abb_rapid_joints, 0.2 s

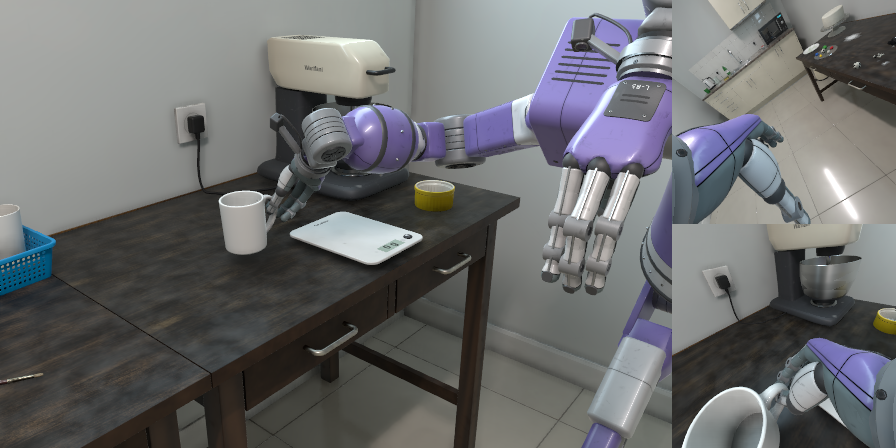R joints -13 54 58 109 25 -103 146, 237 -697 87, 38 -47 -80, -88 -45 -16, 0, tips 15 41 123, 23 53 124, 3 56 125, -13 50 122. L joints 145 17 -83 109 76 -97 90, 483 -47 279, 0 0 -100, -100 0 0, 96, tips 15 12 123, 21 -106 124, 4 -106 125, -13 -107 122. Torso joints 307. Camera 971 103 489, -70 -61 -37, -66 75 -1
T_ROB_R: MoveAbsJ [-12.9,54.4,58.0,108.7,25.1,-103.4,145.6], vmax, fine, tool0;
T_ROB_R: g_MoveTo 0.0;
T_ROB_R: Set_thumb [15.4,41.0,122.9];
T_ROB_R: Set_index [23.5,53.0,124.0];
T_ROB_R: Set_middle [2.5,55.7,125.2];
T_ROB_R: Set_ring [-12.8,50.1,121.6];
T_ROB_L: MoveAbsJ [144.8,16.8,-82.8,108.5,75.8,-97.1,89.9], vmax, fine, tool0;
T_ROB_L: g_MoveTo 96.0;
T_ROB_L: Set_thumb [15.1,12.0,123.1];
T_ROB_L: Set_index [21.1,-105.7,124.2];
T_ROB_L: Set_middle [4.0,-106.2,125.3];
T_ROB_L: Set_ring [-12.5,-106.9,121.6];
Set_torso [306.8];

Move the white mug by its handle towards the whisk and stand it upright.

T_ROB_R: MoveAbsJ [-9.6,56.3,52.9,112.5,25.3,-107.2,150.8], vmax, fine, tool0;
T_ROB_R: Set_thumb [19.2,68.4,108.6];
T_ROB_R: Set_index [19.9,39.8,117.8];
T_ROB_R: Set_middle [4.7,42.7,119.1];
T_ROB_R: Set_ring [-12.8,50.7,121.7];
